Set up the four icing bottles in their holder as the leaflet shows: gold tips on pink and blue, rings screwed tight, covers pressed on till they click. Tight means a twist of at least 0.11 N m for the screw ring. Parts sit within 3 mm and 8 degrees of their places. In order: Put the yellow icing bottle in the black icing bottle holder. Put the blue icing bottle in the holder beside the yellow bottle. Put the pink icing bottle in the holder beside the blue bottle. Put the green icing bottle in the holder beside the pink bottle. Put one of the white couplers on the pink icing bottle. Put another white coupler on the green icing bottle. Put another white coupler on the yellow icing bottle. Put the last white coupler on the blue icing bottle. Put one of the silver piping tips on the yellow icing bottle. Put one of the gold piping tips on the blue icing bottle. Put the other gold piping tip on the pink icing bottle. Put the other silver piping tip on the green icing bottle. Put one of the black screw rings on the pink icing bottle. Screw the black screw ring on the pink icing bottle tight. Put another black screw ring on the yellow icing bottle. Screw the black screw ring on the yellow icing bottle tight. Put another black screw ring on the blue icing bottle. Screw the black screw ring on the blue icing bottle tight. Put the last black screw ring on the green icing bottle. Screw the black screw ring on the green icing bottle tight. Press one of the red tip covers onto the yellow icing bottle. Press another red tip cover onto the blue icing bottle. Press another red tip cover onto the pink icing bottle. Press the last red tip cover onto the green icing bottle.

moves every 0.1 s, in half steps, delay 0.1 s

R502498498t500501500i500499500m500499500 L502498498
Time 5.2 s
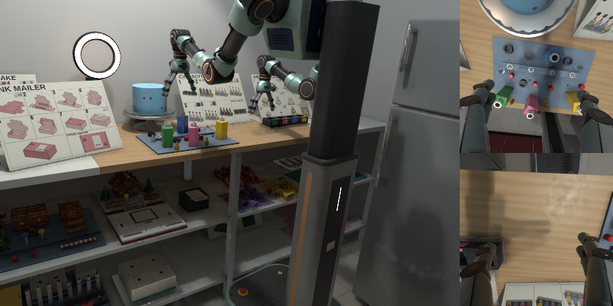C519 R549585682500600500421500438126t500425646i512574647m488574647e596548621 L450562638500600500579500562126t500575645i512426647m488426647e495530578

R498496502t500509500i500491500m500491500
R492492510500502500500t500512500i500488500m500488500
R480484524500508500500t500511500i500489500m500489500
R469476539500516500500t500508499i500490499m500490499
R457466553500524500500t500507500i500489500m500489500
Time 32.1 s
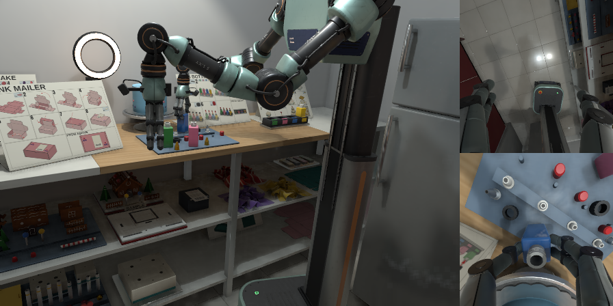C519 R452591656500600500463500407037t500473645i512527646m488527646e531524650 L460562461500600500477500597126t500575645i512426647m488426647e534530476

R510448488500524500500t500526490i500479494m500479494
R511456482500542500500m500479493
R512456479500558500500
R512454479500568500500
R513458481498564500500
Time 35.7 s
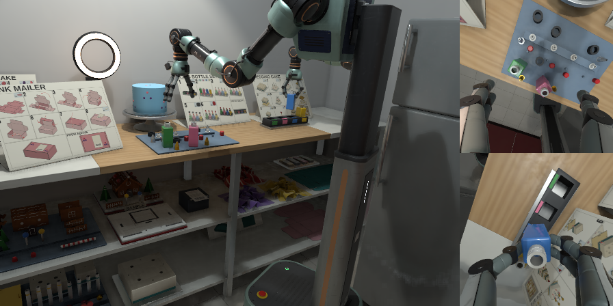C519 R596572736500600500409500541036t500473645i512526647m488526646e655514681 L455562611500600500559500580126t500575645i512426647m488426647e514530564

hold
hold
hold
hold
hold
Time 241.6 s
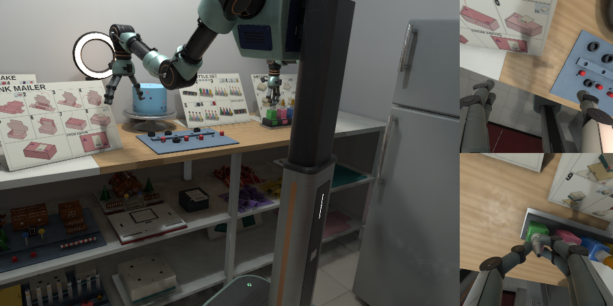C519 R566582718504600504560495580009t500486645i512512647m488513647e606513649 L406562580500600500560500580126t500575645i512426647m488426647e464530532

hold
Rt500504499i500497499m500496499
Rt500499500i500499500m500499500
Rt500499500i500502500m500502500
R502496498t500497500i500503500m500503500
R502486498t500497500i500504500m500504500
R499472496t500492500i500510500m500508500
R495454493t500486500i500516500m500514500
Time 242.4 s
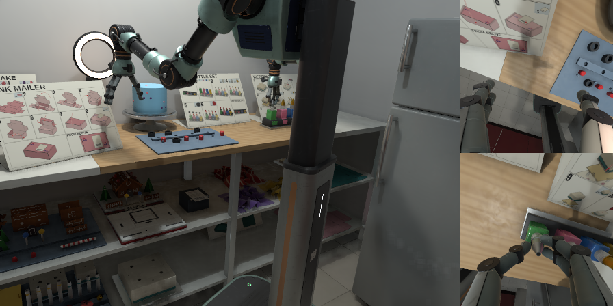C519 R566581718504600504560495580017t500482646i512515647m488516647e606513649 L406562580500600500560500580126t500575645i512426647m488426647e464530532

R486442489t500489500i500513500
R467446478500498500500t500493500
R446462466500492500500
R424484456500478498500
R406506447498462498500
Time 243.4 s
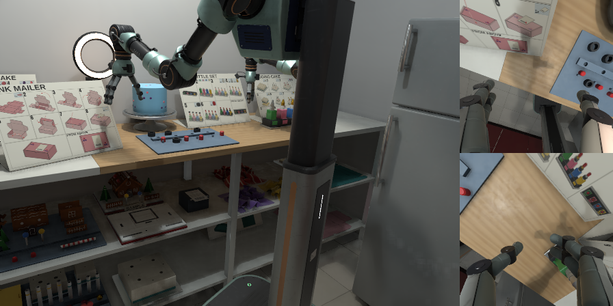C519 R530576699502600503507496600043t500470646i512530647m488530647e589527644 L406562580500600500560500580126t500575645i512426647m488426647e464530532

R405528443498434500500
R405530443498434500500
R408528445498436500500
R406528445498436500500
R408530445500436500500
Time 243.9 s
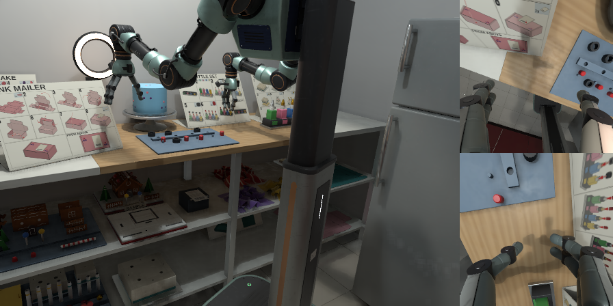C519 R502586683501600502444499583043t500470646i512530647m488530647e561539629 L406562580500600500560500580126t500575645i512426647m488426647e464530532

R405534443500434500500
R405532443500434502500
R408530447498434502500
R415530449498438502500
R428532457500446502500
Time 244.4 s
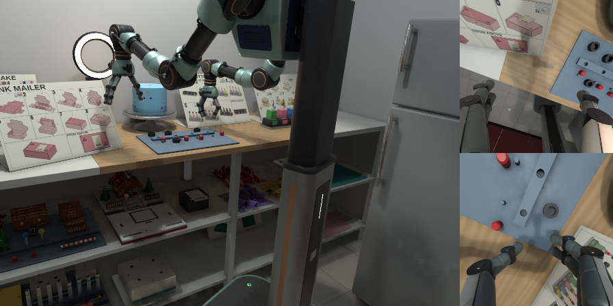C519 R479594670500600500409499541043t500470646i512530647m488530647e544538620 L406562580500600500560500580126t500575645i512426647m488426647e464530532

R449532467500458502500
R472526481500472502500
R488520490500482502500
R497514496500490502500
R502506498
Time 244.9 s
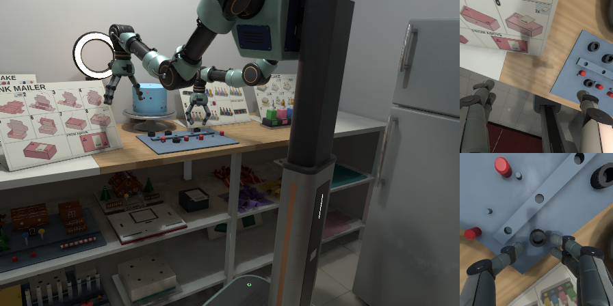C519 R469602664499600500401499512043t500470646i512530647m488530647e534535617 L406562580500600500560500580126t500575645i512426647m488426647e464530532

hold
hold
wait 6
R502498500
R502500502
hold
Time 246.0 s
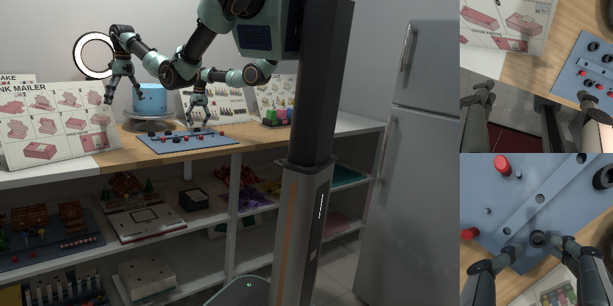C519 R469603664498600500401498512043t500470646i512530647m488530647e534535617 L406562580500600500560500580126t500575645i512426647m488426647e464530532

hold
hold
R502508498
R502522500
R500530500
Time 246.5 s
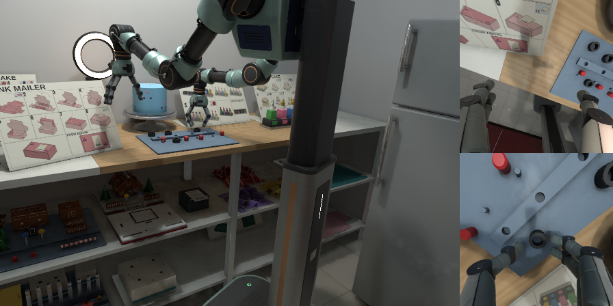C519 R469604664498600500401498512043t500470646i512530647m488530647e534535617 L406562580500600500560500580126t500575645i512426647m488426647e464530532

R500528500
R502520498
R504510497
hold
hold
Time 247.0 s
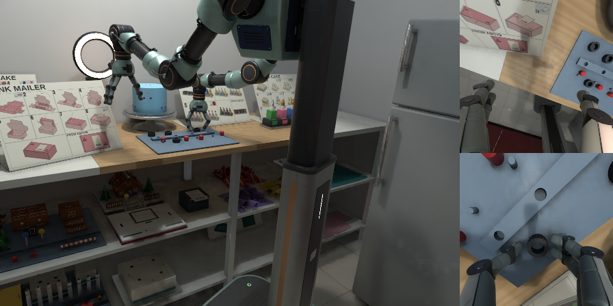C519 R469610665498600500401498512043t500470646i512530647m488530647e533533618 L406562580500600500560500580126t500575645i512426647m488426647e464530532

hold
R502498498500498500500t500506500i500494500m500494500
hold
Rt500506500i500493500
Rt500506500i500493500m500494500
Rt500506500i500493500m500494500
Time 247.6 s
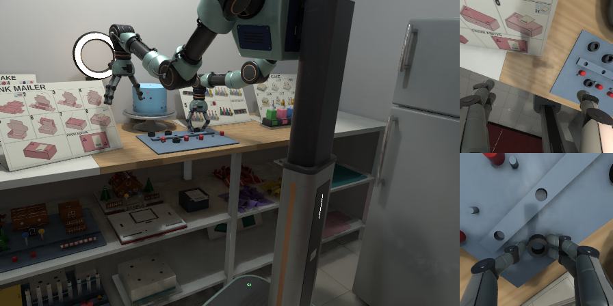C519 R469610665498600500401498511029t500477646i512523647m488523647e533533618 L406562580500600500560500580126t500575645i512426647m488426647e464530532

Rt500506500i500493500m500494500
Rt500505498i500495498m500497499
R502496500t500513495i500489496m500491497
R502486500t500521491i500484493m500485494
R506474499t500523490i500482493m500483494
R517462505i500482493m500483494
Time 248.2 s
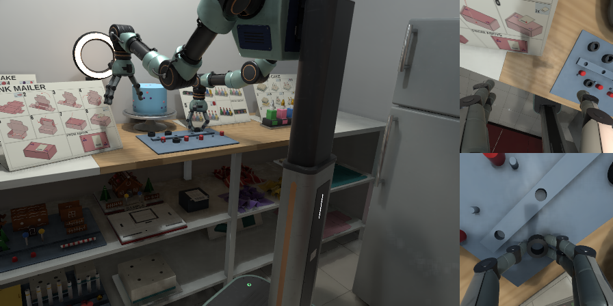C519 R469608665498600500401498511024t500479645i512520647m488520647e533534618 L406562580500600500560500580126t500575645i512426647m488426647e464530532

R532452516
R557448534
R583452547500496500500
R597456557500486498500
R604456561500476498500
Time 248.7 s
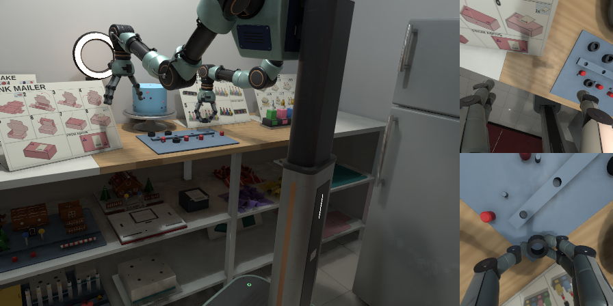C519 R480598671498600501400498510023t500480645i512520647m488520647e544538620 L406562579500600500560500580126t500575645i512426647m488426647e464530532

R602456562500466500500
R599458558500458500500
R601460558500452498500
R601460558500450498500
R602458562500450500500
